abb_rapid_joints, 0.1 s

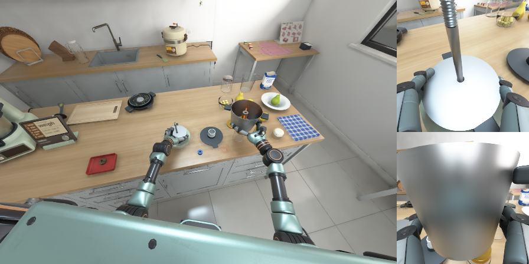R joints 4 7 89 91 -27 6, 651 -173 227, 89 45 0, 45 -89 0, 126, tips 0 -75 145, 12 69 147, -12 66 147. L joints 4 0 81 9 -28 73, 639 222 62, 85 -7 -53, -14 -99 -10, 116, tips 0 68 147, 12 -60 148, -12 -70 146. Torso joints 929. Base. Head 8 52. Camera 131 10 763, 61 9 -79, 14 -99 0
T_ROB_R: MoveAbsJ [3.9,6.5,89.1,91.1,-27.0,6.0], vmax, fine, tool0;
T_ROB_R: g_MoveTo 125.6;
T_ROB_R: Set_thumb [0.0,-75.1,144.7];
T_ROB_R: Set_index [11.5,69.0,147.4];
T_ROB_R: Set_middle [-11.5,66.3,147.4];
T_ROB_L: MoveAbsJ [4.3,0.1,81.3,8.7,-27.6,73.3], vmax, fine, tool0;
T_ROB_L: g_MoveTo 115.6;
T_ROB_L: Set_thumb [0.0,67.8,147.4];
T_ROB_L: Set_index [11.5,-60.1,148.0];
T_ROB_L: Set_middle [-11.5,-69.8,146.2];
Set_torso [928.9];
Set_base [0.0,0.0,0.0];
Set_head [8.0,52.0];

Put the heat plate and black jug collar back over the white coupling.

T_ROB_R: MoveAbsJ [3.8,6.6,89.3,91.3,-27.0,5.9], vmax, fine, tool0;
T_ROB_R: g_MoveTo 110.5;
T_ROB_R: Set_thumb [0.0,-29.2,150.6];
T_ROB_R: Set_index [11.5,20.9,150.4];
T_ROB_R: Set_middle [-11.5,40.2,150.4];
T_ROB_L: MoveAbsJ [4.5,0.1,79.9,9.0,-26.4,72.9], vmax, fine, tool0;
T_ROB_L: g_MoveTo 100.8;
T_ROB_L: Set_thumb [0.0,29.7,151.4];
T_ROB_L: Set_index [11.5,-33.5,149.1];
T_ROB_L: Set_middle [-11.5,-21.8,148.1];
